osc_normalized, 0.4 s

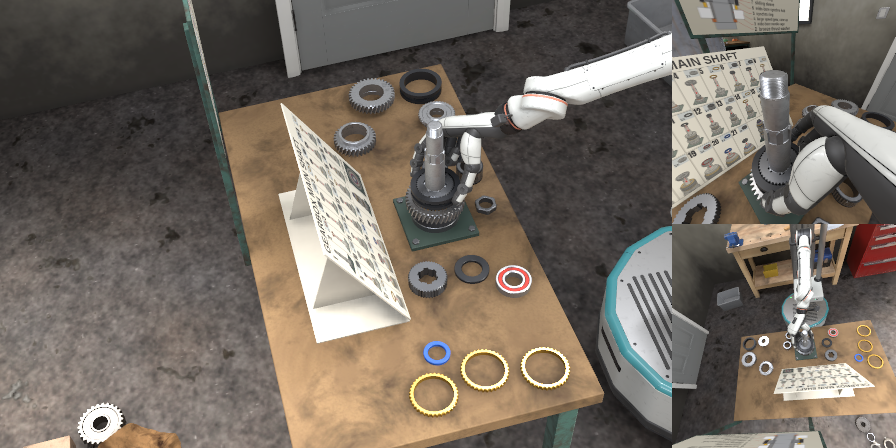R 771 -42 110, 46 33 -82, 57 -82 0, 64, tips 21 8 177, 21 124 178, 9 62 93, -14 58 83, -30 58 75. Camera 1065 1255 1510, -4 -66 -75, -98 15 -9

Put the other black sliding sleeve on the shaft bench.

[-0.002, -0.001, 0.475, 0.000, 0.000, 0.000, 0.28, 0.000, 0.000, 0.000, 0.000, 0.000, 0.000, 0.000, 0.006, -0.014, -0.004, 0.010, -0.007, -0.001, 0.003, -0.006]
